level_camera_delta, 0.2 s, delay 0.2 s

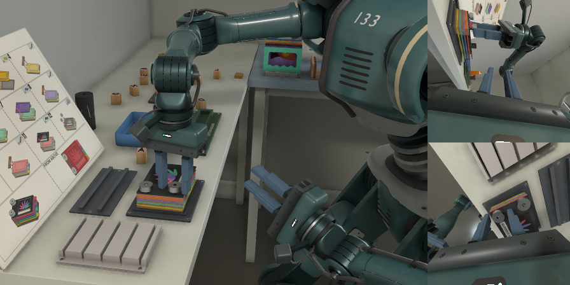R -64 453 806, 0 100 1, -92 0 40, 37. L 82 425 778, -70 -34 63, 33 -93 -14, 24. Base. Camera 517, 1 42 91, 100 -2 0

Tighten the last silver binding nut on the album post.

R500500500500419500500
